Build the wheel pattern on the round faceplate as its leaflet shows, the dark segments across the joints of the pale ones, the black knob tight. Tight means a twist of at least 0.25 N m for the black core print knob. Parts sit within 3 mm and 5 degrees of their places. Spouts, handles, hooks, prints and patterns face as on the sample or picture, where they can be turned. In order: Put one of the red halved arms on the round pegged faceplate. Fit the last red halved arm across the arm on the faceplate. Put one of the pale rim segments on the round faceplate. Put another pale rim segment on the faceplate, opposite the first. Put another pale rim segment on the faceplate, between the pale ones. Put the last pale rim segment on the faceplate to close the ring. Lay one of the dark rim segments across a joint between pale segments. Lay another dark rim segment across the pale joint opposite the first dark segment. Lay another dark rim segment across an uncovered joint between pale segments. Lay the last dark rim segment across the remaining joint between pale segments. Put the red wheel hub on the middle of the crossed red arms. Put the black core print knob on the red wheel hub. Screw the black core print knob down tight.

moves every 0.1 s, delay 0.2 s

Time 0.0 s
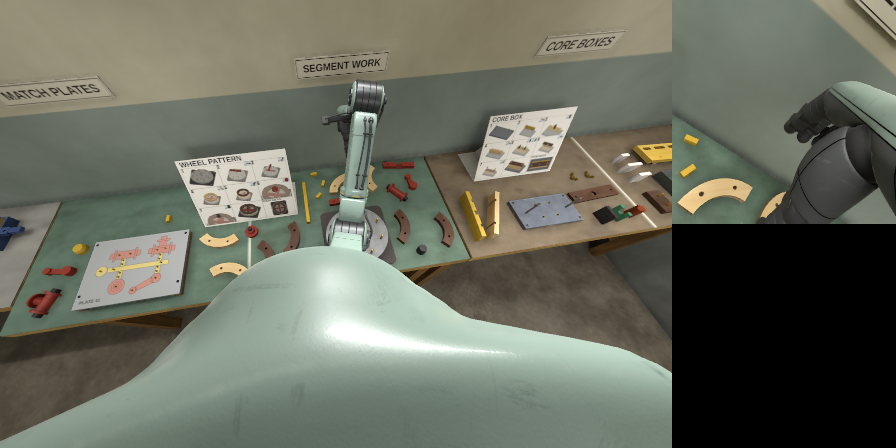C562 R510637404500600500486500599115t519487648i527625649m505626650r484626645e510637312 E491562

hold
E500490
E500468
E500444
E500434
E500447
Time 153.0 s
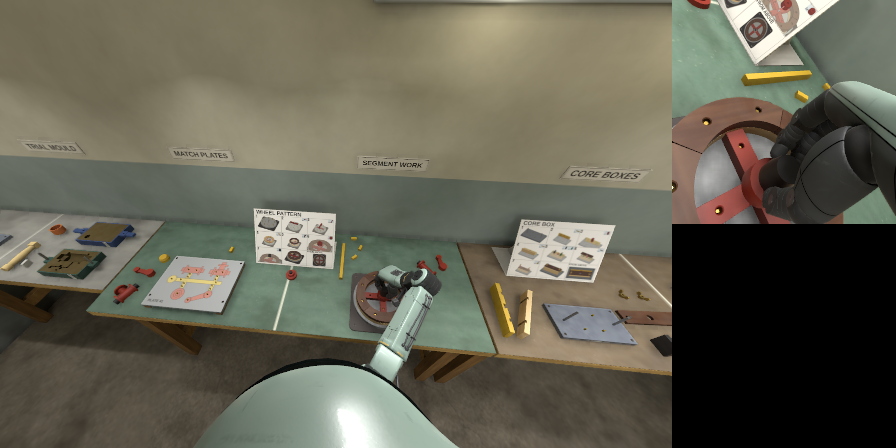C545 R553713363500600500472500596028t519532648i530580650m507578650r486550569e518663267 E491545

R499500500500532499500
R499500501500530499500
R500500501500529499500
R500500500500529500500
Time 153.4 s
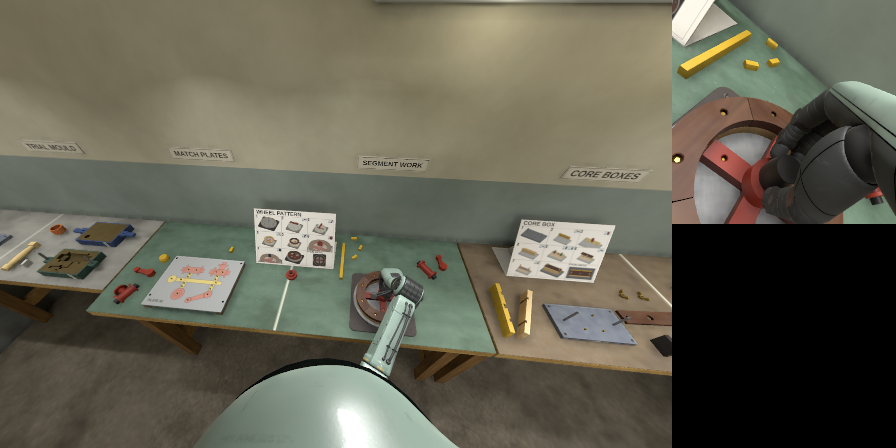C545 R552713363500600500520500598028t519532648i530580650m507578650r486551567e510666259 E491545

R500500501500528499500
R500500501500528499500
R500500501500528499500
R500500501500529499500
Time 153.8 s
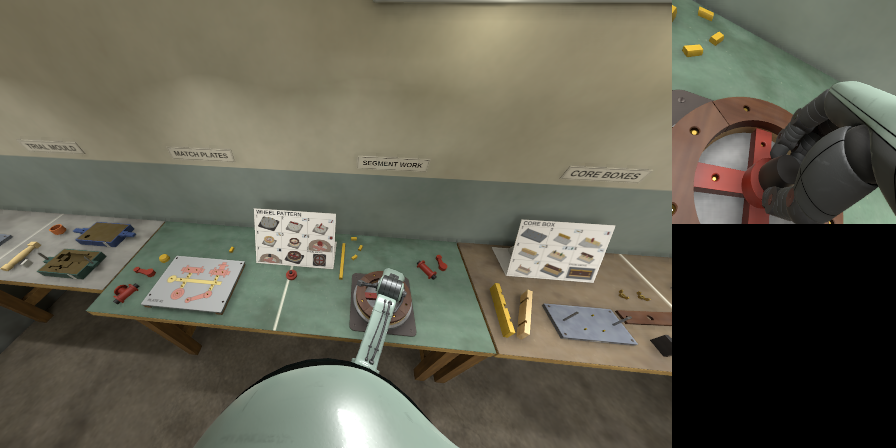C545 R553713363500600500555500584028t519532648i530580650m507578650r486551567e506667257 E491545

R500500501500530500500
R500500501500530500500
R500501501499532500500
R501501501499534500500
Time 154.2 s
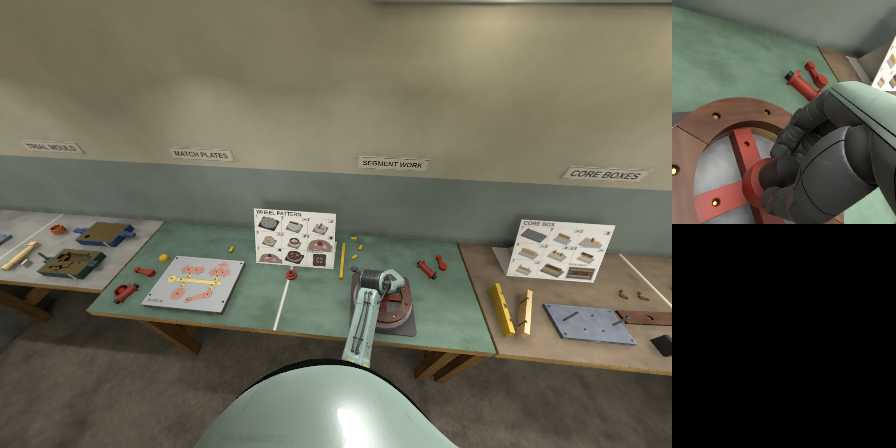C545 R552713363500600501589500545028t519532648i530580650m507578650r486551567e505666262 E491545

R501500501499537500500
R501500501499539500500
R501501501499540500500
R501501501498542500500
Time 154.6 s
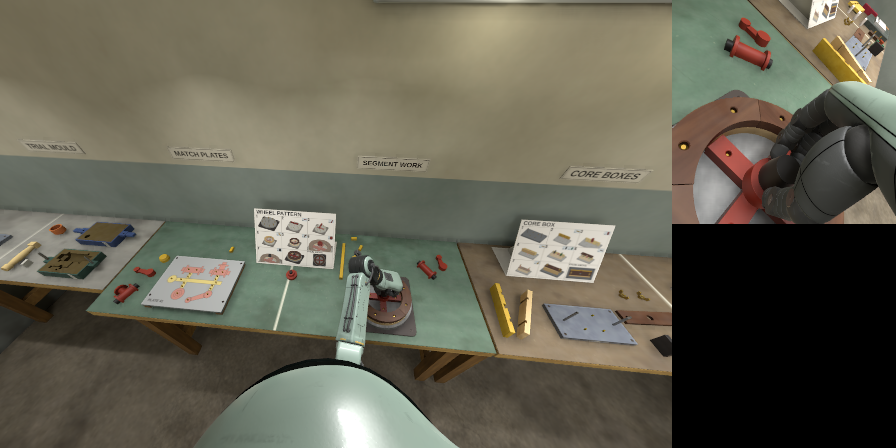C545 R553713363500600501600500497028t518532649i530579650m507578650r486551567e506662275 E491545

R501500500498539500500
R501500500499532500500
R501500500499522501500
R501500500499510501500t504515496r500501500
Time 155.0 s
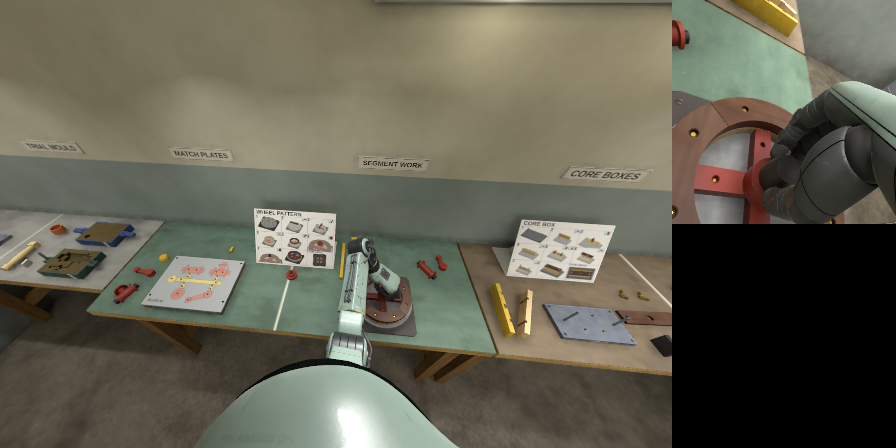C545 R552713363501600500582500443028t518532648i530579650m507578650r486551567e509654292 E491545

hold
hold
R501500500499498501500t502511498i500496499m500496499
R501500500500496501500t500504499i500498499m500499499
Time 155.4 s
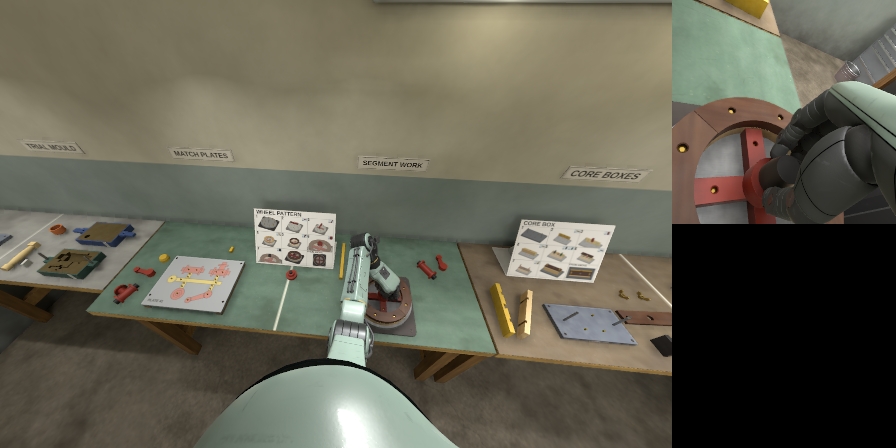C545 R552713363500600500577500436028t519532648i530579650m507578650r486552567e510652295 E491545

R501500500500491500500t499500500i499500500m500501500
R501500500500483500500t500499500i500501500
R501500500500472500500m500501500
R500501499500462500500t500499500i500501500m500501500
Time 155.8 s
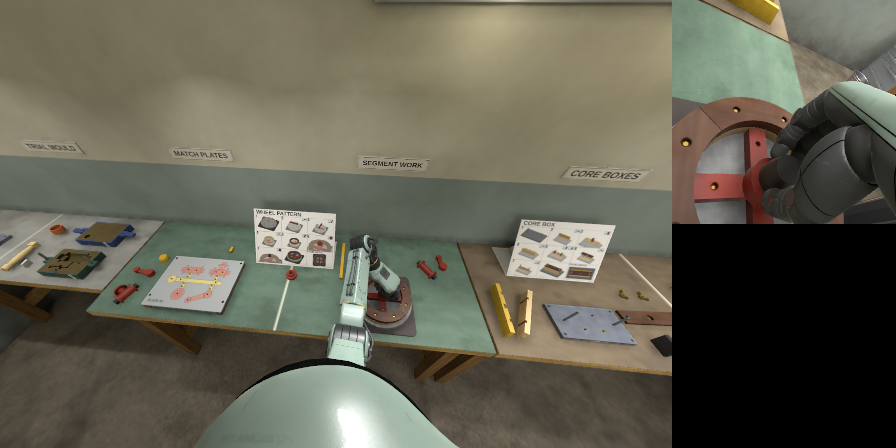C545 R553713363500600500585500448031t518530649i530580650m507579650r486552567e509655291 E491545

R499501499500459500500t499498500i500503500m500503500
R500500499500459500500i500502500m500502500
R500500499500460500500i500501500
R500501500501462500500t501500500m500502500r500498505
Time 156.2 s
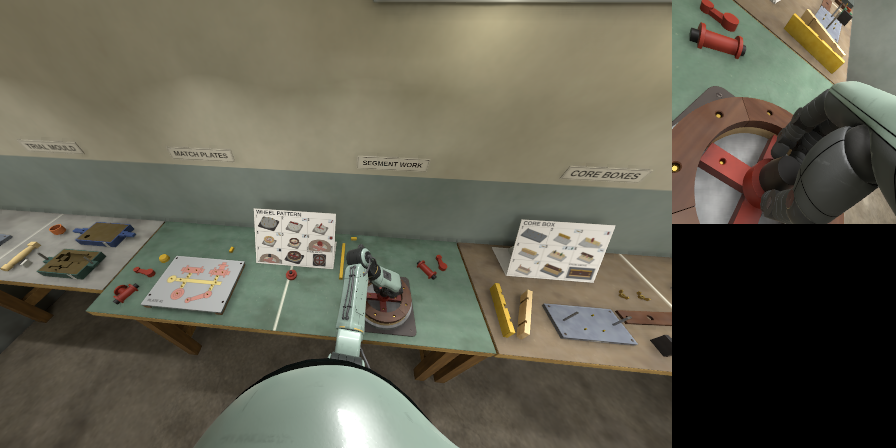C545 R553713364500600499600500505035t518528649i530583650m507582650r486552567e506663274 E491545

R500501500501464500500i500501500r500497508
R500500500501467500500m501501500r500497509
R500500500501468500500r500499507
R500500499500470500500r500500505
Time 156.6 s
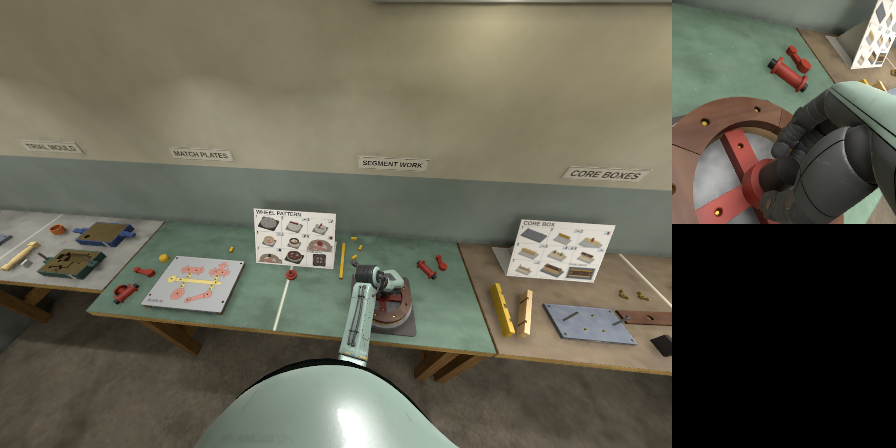C545 R553713363500600499582500557036t519528649i530583650m508584650r486549575e505666261 E491545

R500500500500471500500r500500503
R500501500501471501500
R500500500501472501500
R501500500500472500500
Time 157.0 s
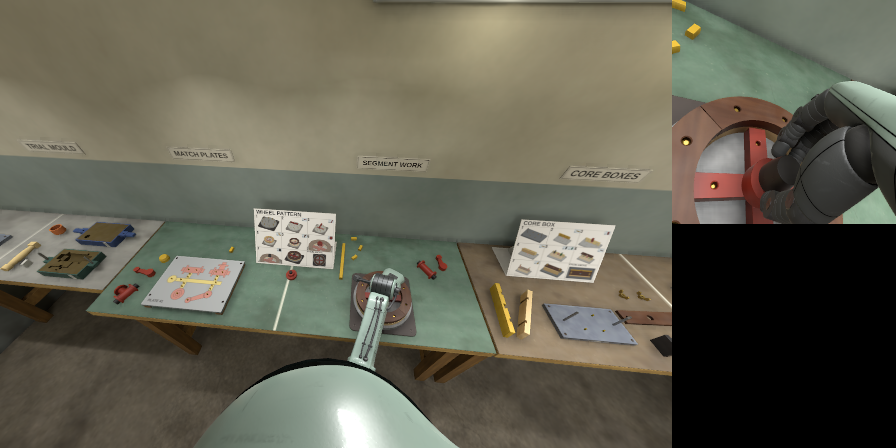C545 R552713363501600500548500588036t519528649i530584650m508583650r486549579e507667257 E491545

R501500500500472500500
R500500500500471501500
R500500500500470501500
R501500500500468500500
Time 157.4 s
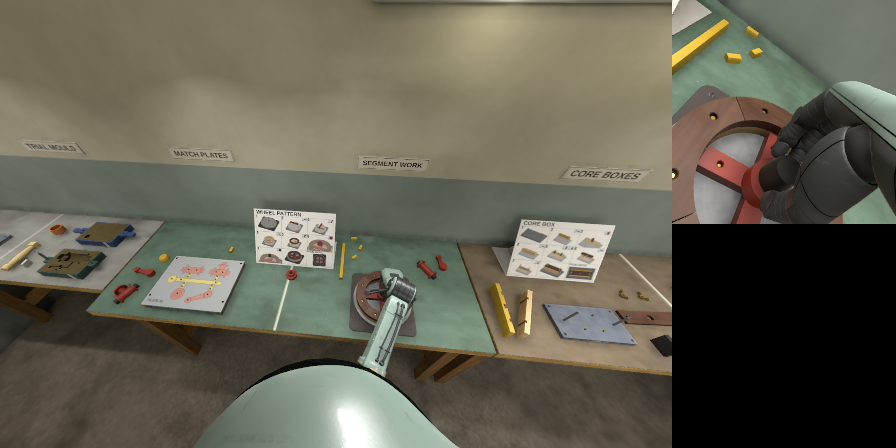C545 R552713363501600500501500600036t519528649i530584650m508583650r486548580e511666260 E491545

R501500500500466500500
R500500500500464501500
R500500500499462501500
R501500500499460500500
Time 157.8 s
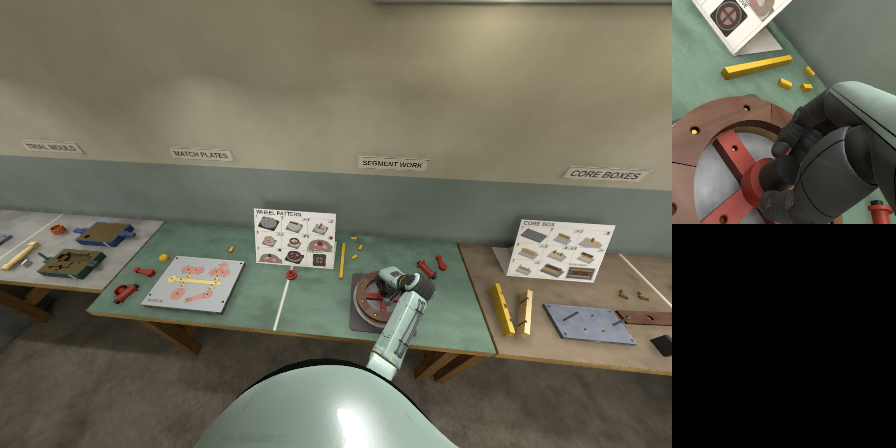C545 R552713363501600501449499586036t519528649i530584650m508583650r486548580e520663269 E491545

R500500500499459500500
R500500500499458501500
R500500500499457500500
R500499500499457500500
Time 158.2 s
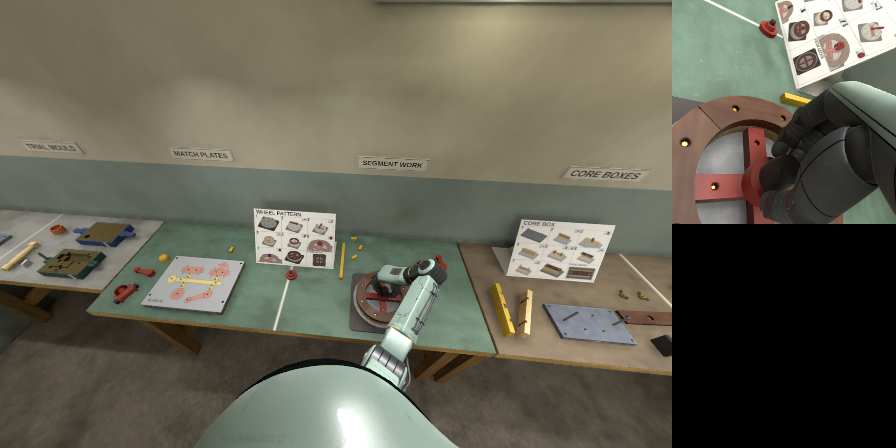C545 R553713363500600501411500546036t519528649i530584650m508583650r486548580e531653284 E491545

R499499500499458500500
R499499500499458500500
R500499500499463499500
R500499500499470499500
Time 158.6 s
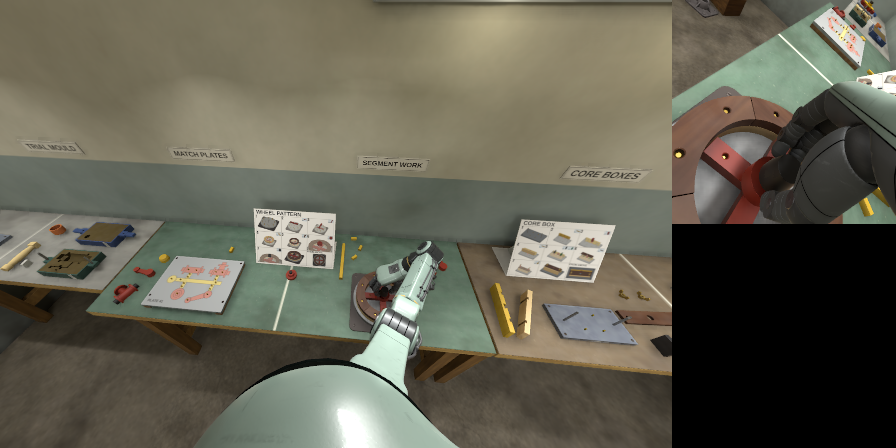C545 R552713363499600502403499476036t519528649i530584650m508583650r486548580e538639301 E491545

R499499499499482499500
hold
R500500499499499500500
R500500500
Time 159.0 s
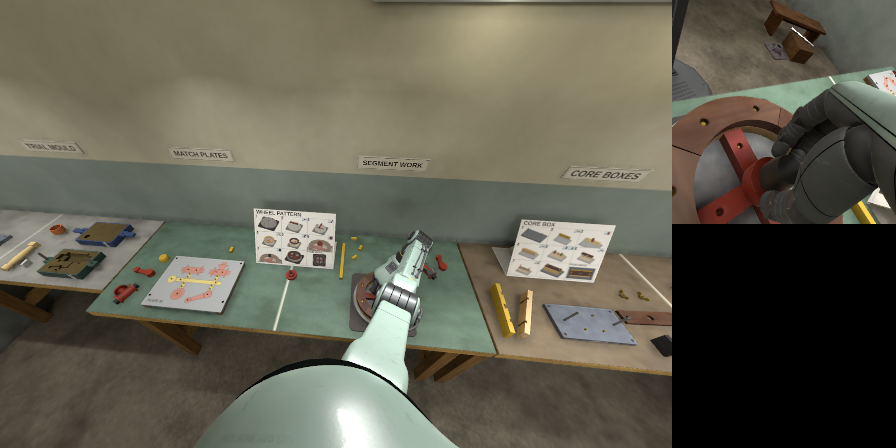C545 R553713363500600501410500455036t519528649i530584650m508583650r486548580e538632309 E491545

hold
Rt500502500m500499500
Rt500505500i500496500m500495500
R500500500500501500500t500505500m500495500
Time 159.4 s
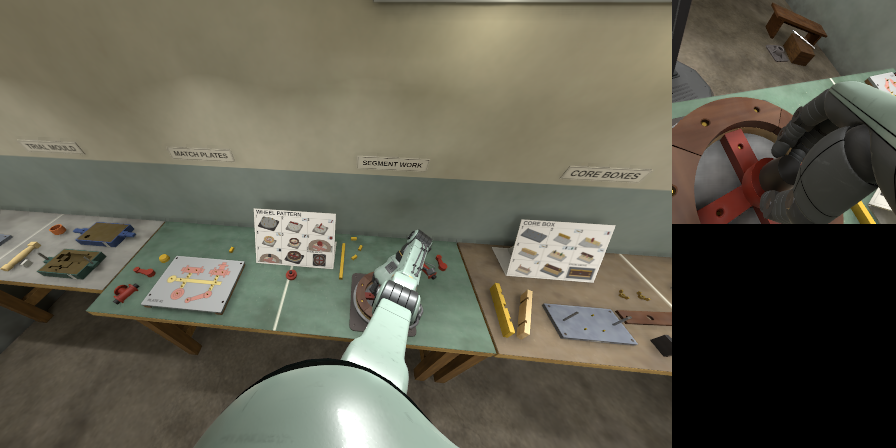C545 R552713363499600500411499455035t519529649i530584650m508583650r486548580e538631310 E491545

R500500500500502500500t500505500m500495500
R500500500500502500500t500501500m500499500
R500500499500507500500t501506499m500497499r500500499
R500500499500514500500t501512497i500496499m499494497r500500496
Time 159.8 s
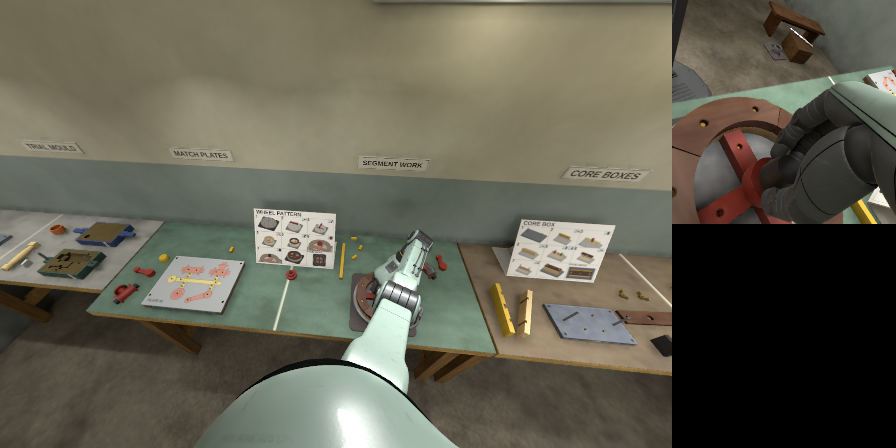C545 R552713364499600500410499457030t519531649i530580650m508580651r486548580e538631309 E491545

R500500500500526500500t502517496i499494499m499492497
R500501499500537500500t502516496i499494498r500500496
R499500499500541500500t502516496i499493498m500492497r500500497
R499500499500542500500r500500497
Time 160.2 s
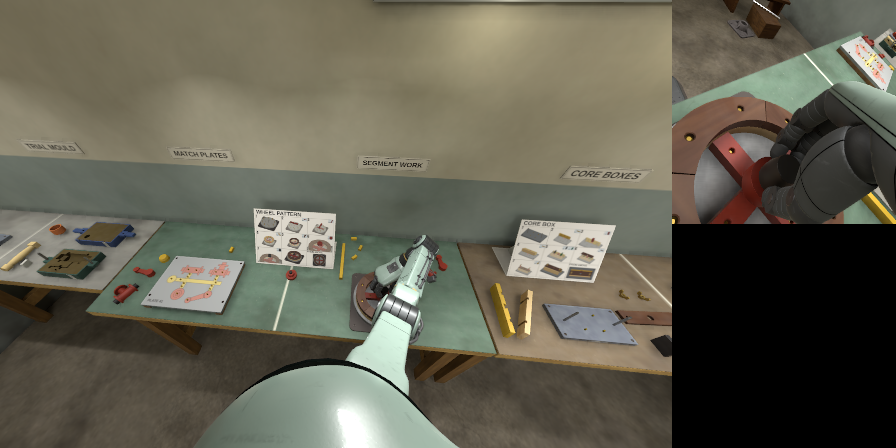C545 R552713363500600500400500494027t519533649i530580650m508579650r486549576e537641299 E491545

R499500500501543500500r500501497
R499500500501543500500r500501497
R499500499501542500500
R499500500500542500500r500501497
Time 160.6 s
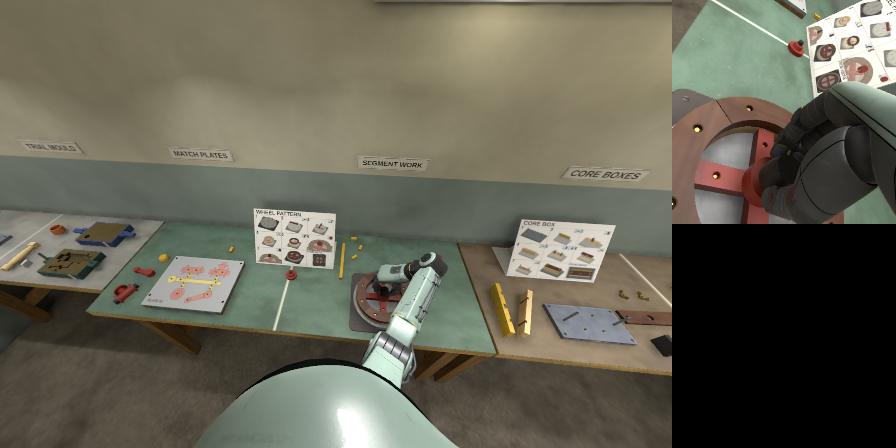C545 R552713363500600500417500556027t519533649i530579649m508579650r486549572e530655281 E491545

R499500500500541499500
R499500500501538499500
R499500500501536499500r500501498
R499500500500533499500
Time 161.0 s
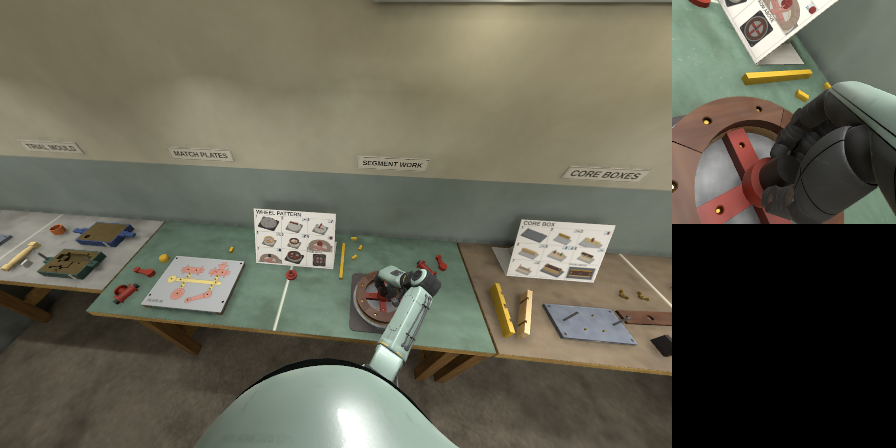C545 R553713363500600500472500596027t519533649i530579649m508579650r486550569e518663267 E491545

R500500501500531499500
R500500501501530499500
R500500500501529499500
R500500501500529499500
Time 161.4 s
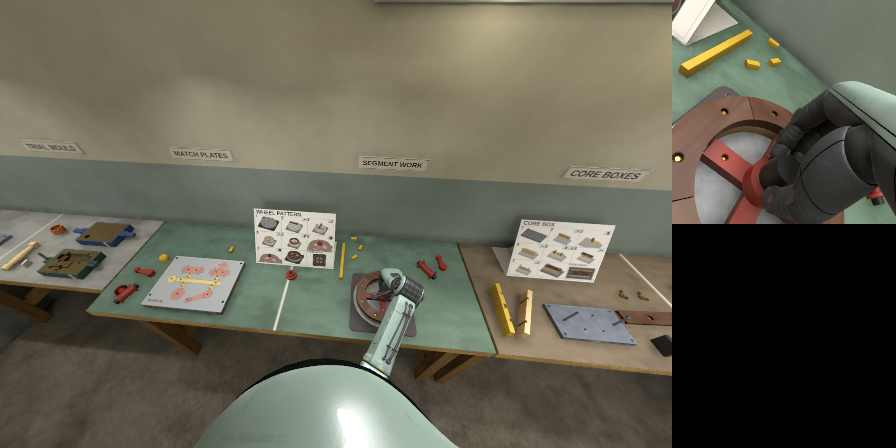C545 R553713363500600500514500599027t519533649i530579649m508579650r486551567e510666259 E491545

R500500501500529499500
R500500501500528499500
R500500501500528500500
R500500501500529500500
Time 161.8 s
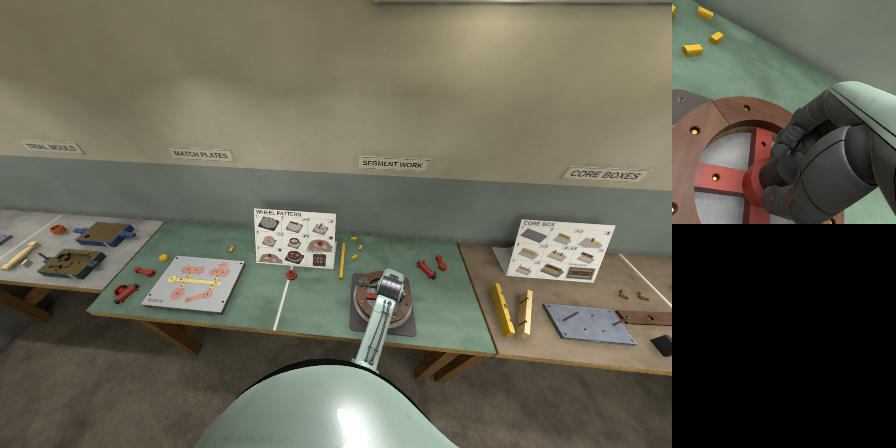C545 R552713363500600500555500584027t519533649i530579649m508579650r486551567e506667257 E491545

R500500501499529499500
R500500501499530499500
R500500501499533500500
R500500501499535500500
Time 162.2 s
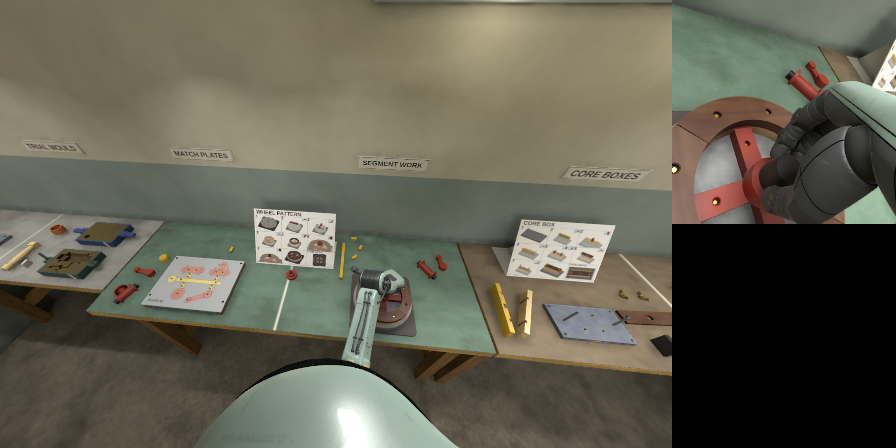C545 R552713363500600500586500551027t519533649i531579649m508579650r486551567e505666262 E491545

R501500501499536499500
R501500501499538499500
R500500501499541500500
R501500501499542500500
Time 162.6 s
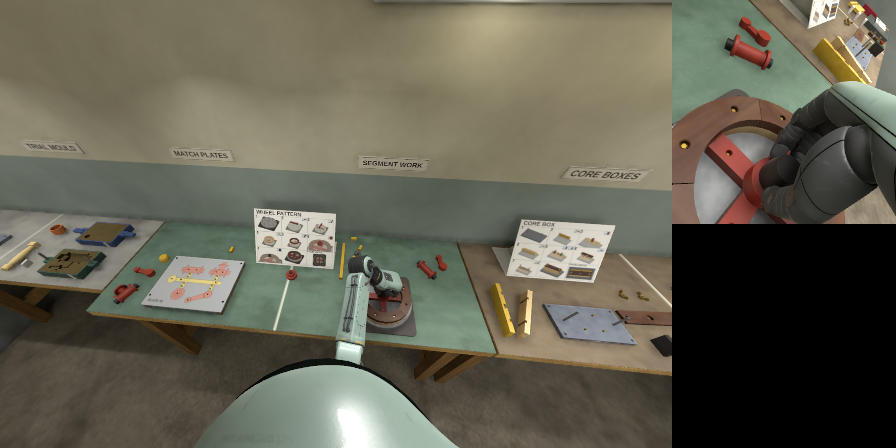C545 R552713363500600500600500497027t519533649i530579649m508579649r486551567e506662275 E491545

R501500500499539500500
R501500500499532500500
R501500500499521501500
R501500500499510501500
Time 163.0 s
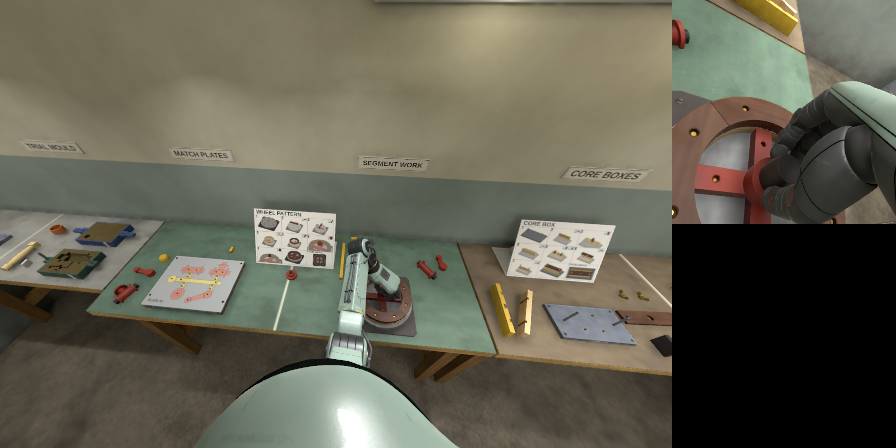C545 R552713363501600501580500440027t519533649i530579649m508579649r486551567e509654292 E491545

hold
hold
R501500500499498500500t502512497i499496499m500494498
R501500500499496500500t500504500i500498500m500498500
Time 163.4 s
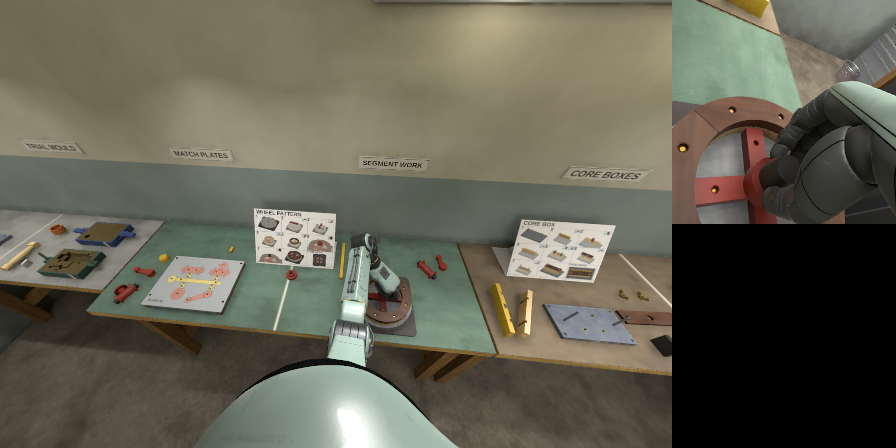C545 R552713363500600500577500436027t519532649i530579649m508579649r486551567e510652295 E491545

R501500500500491500500t499500500i500501500m500501500
R501500500500483500500t500499500
R500500500500471500500i500501500m500501500
R499501499500462500500t500500499i500502500m500501500
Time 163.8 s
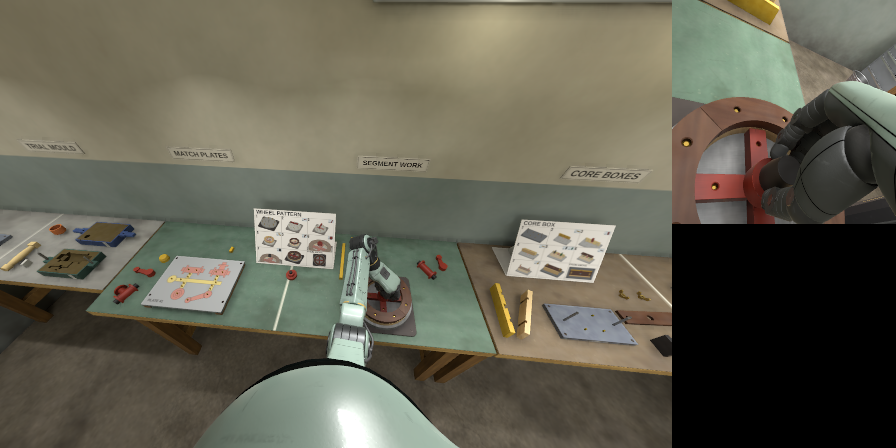C545 R553713364500600500588500453031t519530649i530580649m508580650r486551567e509655291 E491545

R499500499500459500500t499499500i500503500m500503500
R500500499500459500500t499499500i500501500
R500500499500460500500t500498500m500502500
R500501500501462500500r500499501
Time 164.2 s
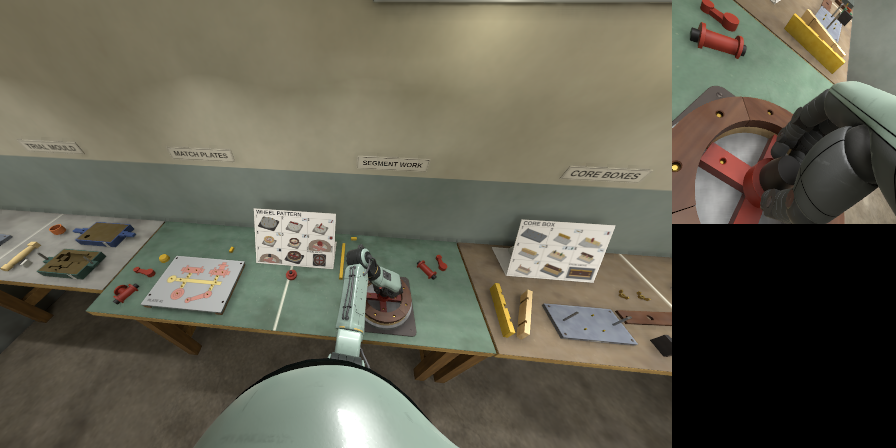C545 R553713364500600499600500505034t519529649i530582649m508582650r486551567e506663274 E491545

R500501500501465500500t501500500i500501500r500498506
R500500500501467500500r500497508
R500500500501469500500r500498508
R500500499500470500500m500501500r500499506
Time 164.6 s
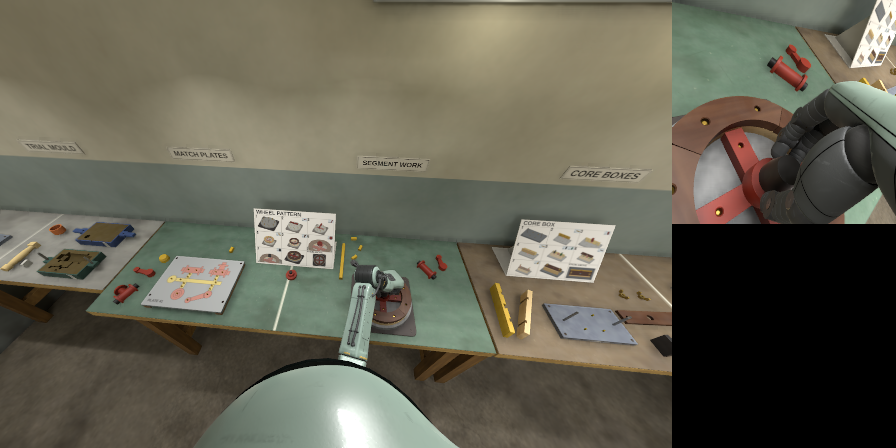C545 R552713363500600499583500556035t519528649i530582649m508583650r486549572e505666261 E491545

R500500500500471500500r500500504
R500500500501472500500i500501501r500500503
R500500500501472501500
R500500500500472501500
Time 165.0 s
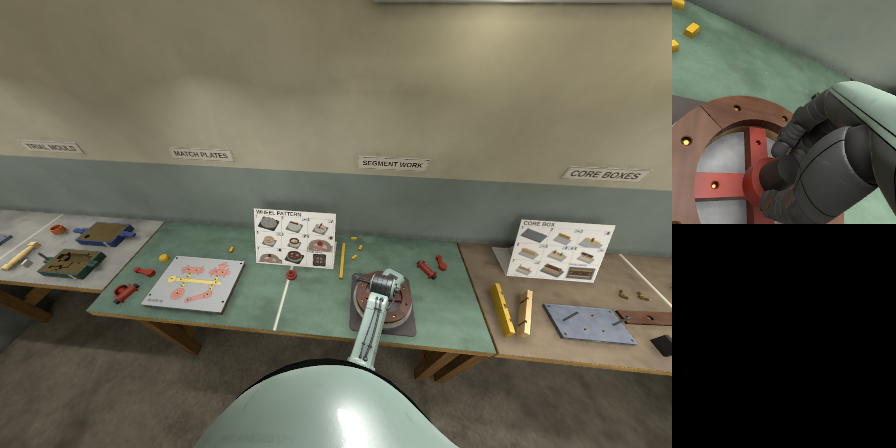C545 R552713363501600500545500589036t519529649i531583650m508584650r486548579e506667257 E491545

R501500500500472500500
R501500500500471500500
R500500500500469501500
R500500500500468501500
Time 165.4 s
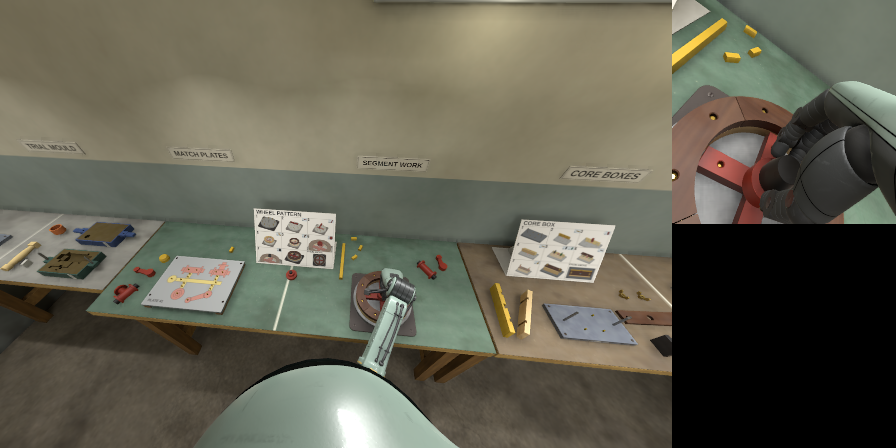C545 R552713363501600500508500600036t519529649i531584650m508584650r486548579e511666260 E491545

R501500500500466500500
R500500500500464500500
R500500500499463501500
R501500500499461500500
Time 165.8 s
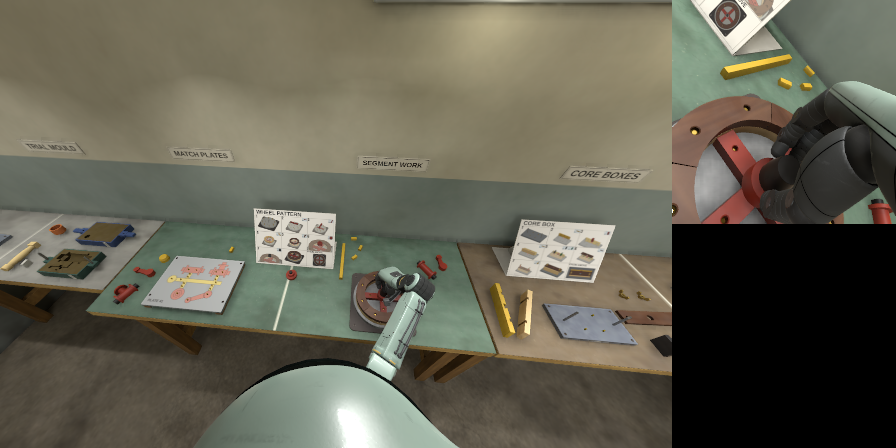C545 R552713363501600501457500590036t519529649i531584650m508584650r486548579e519663268 E491545

R501500500499459500500
R500500500499458501500
R499500500499457501500
R499500500499457500500
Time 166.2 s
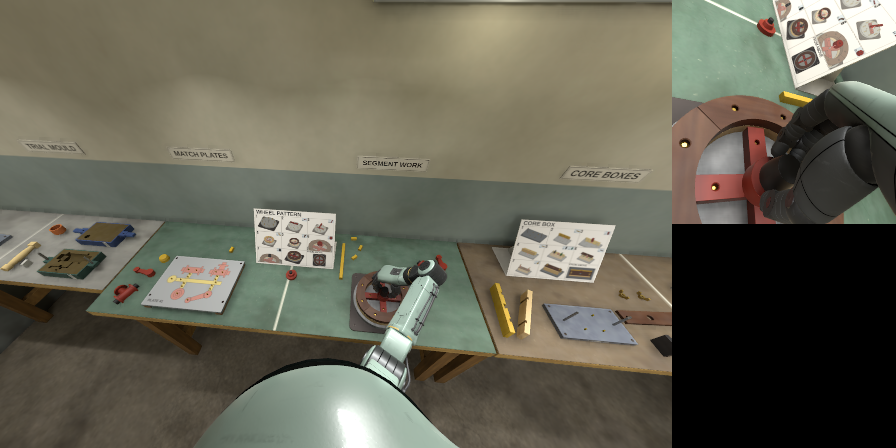C545 R553713363500600501409499541036t519529649i531584650m508584650r486548579e531654283 E491545

R500499500499458499500
R500499500499459499500
R500499500499464500500
R499499500499470500500
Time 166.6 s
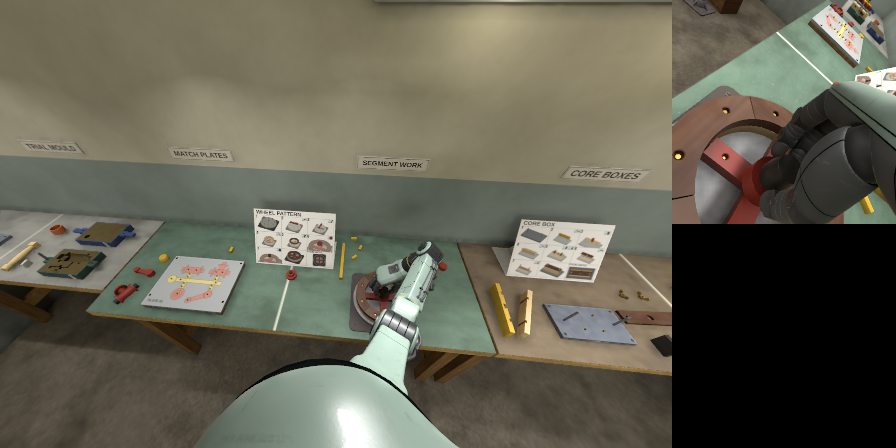C545 R553713363500600502401500485036t519529649i531584650m508584650r486548579e537640301 E491545

R499499499499479499500
R500499499499491499500
hold
hold
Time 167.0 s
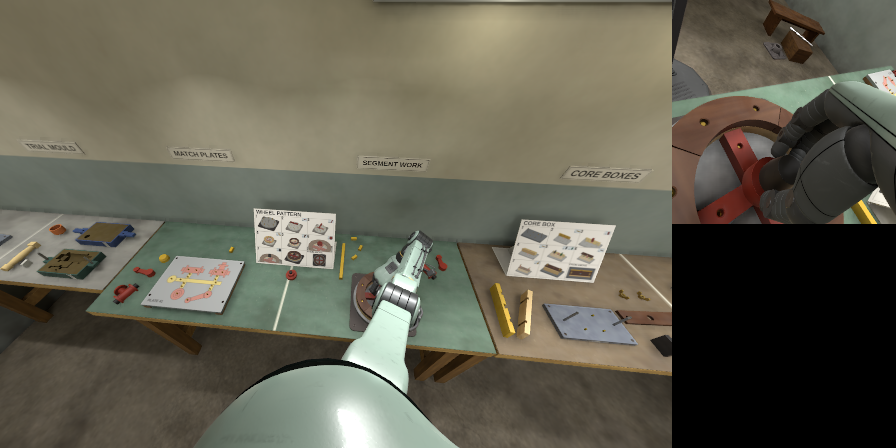C545 R553713363499600501411500455036t519529649i531584650m508584650r486548579e538631309 E491545

Rt500501500i500498500
Rt500505500i500495500m500496500
R500501500500501500500t500506500i500494500m500495500
Rm500495500
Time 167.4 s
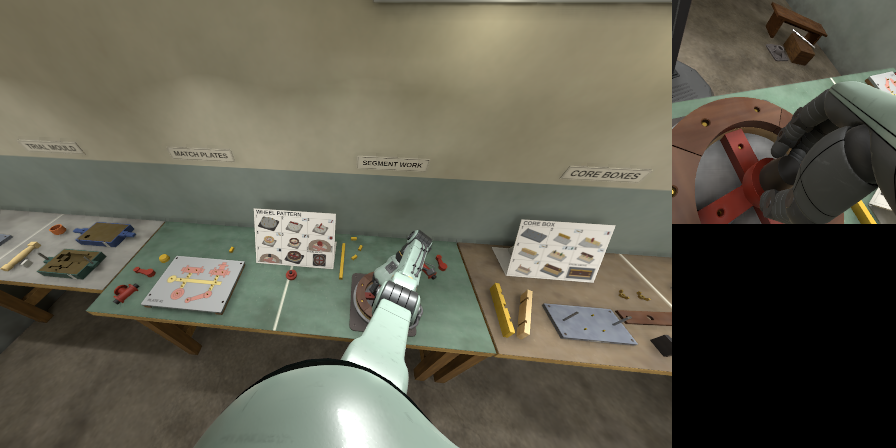C545 R552713363499600500411500455034t519530649i531582650m508583650r486548579e538631310 E491545

R499500500500503500500t500503499i500497499m500499500
R499500500500509500500t501509498i500495499m500497499r500501498
R500500500500516500500t501515496i499493498m500495498r500500496
R500500500500527500500t502517496i499492498m500494498
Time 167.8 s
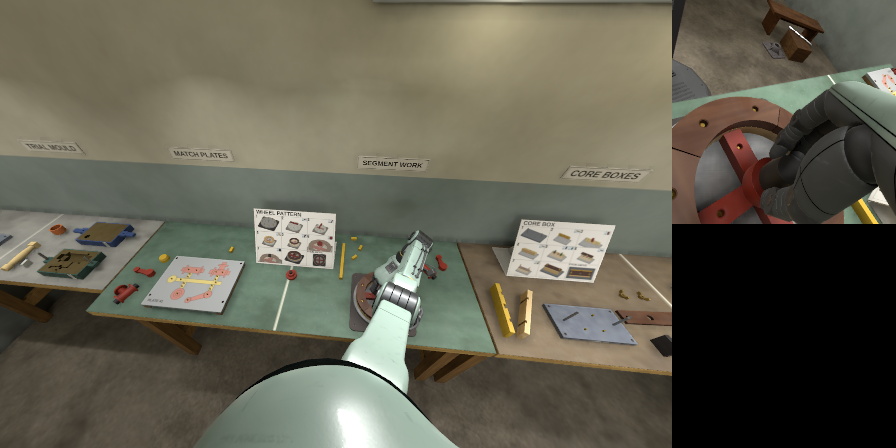C545 R552713363500600500408500462030t519531649i531579650m508580650r486548579e538633308 E491545

R500500500500536500500t502518496i498491498m500493498r500500496
R499500500500541500500t502517496r500500497
R499500500501542500500r500500497
R499500500501542500500t502516496r500501497
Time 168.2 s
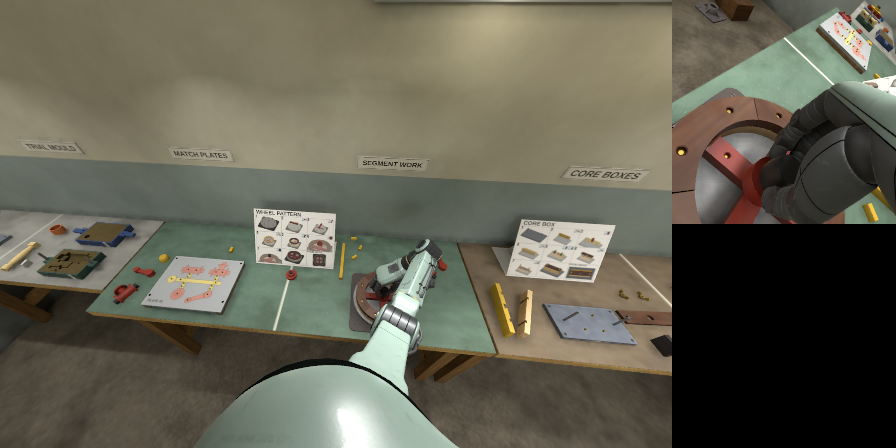C545 R552713363500600500401500512027t519532649i531579651m508579650r486548574e536645295 E491545

R499501500500542500500t502515496r500501497
R500501500500543500500t502514497i499492498m499495498r500501497
R500501500501543499500t502513497i499493498r500501497
R499500500501540499500m500496498
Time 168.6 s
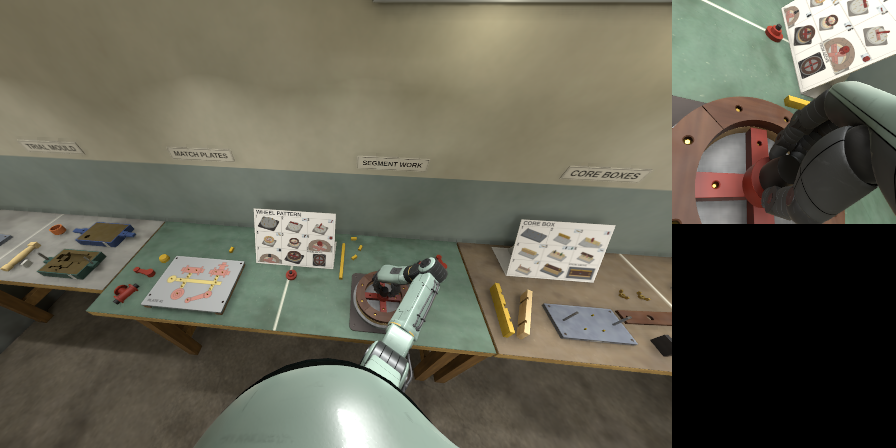C545 R552713363500600500435500576028t519532649i531578651m508579650r486549570e527658277 E491545

R500500500500538499500r500501498
R500501500500535500500r500502499
R500500500501533499500
R500500500500531499500t503515496i499492497m500494498
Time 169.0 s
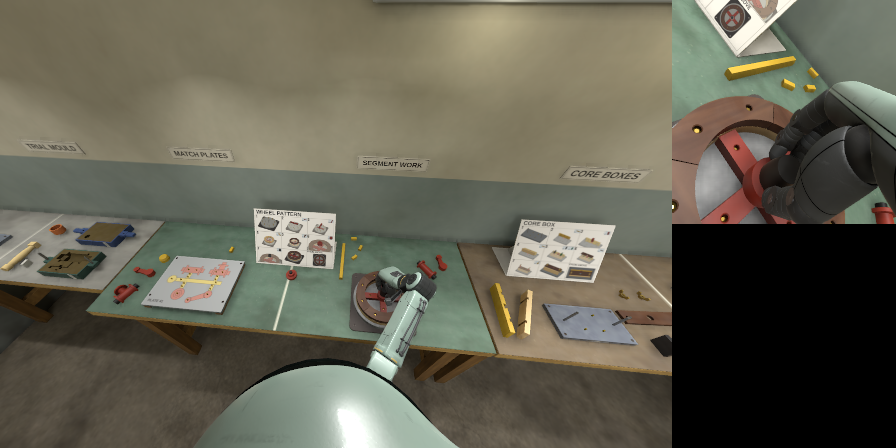C545 R552713363500600500480500598028t519532649i531578650m508579649r486551568e515664264 E491545

R500500501500530499500t503516496
R500500501500529499500i499491498
R500500500500528500500t502517496i498491498
R500500500500528500500
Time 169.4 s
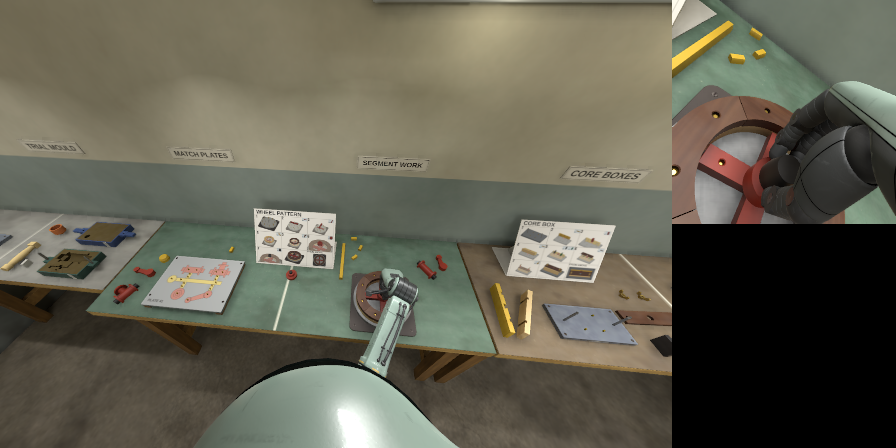C545 R552713363500600500531500595027t520532649i531579650m508579649r486552568e509667258 E491545

R500500501500528499500
R500500501500528499500
R500500500500529500500
R500500501500530500500
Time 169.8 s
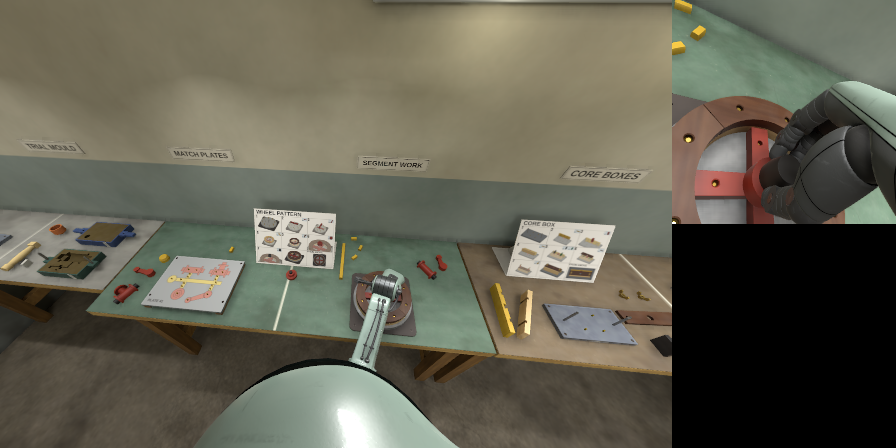C545 R552713363500600500569500573027t519532649i531579650m508579649r486552568e506667258 E491545

R500500501500531500500
R501500500499533500500
R501501500499534500500
R501501501499537500500
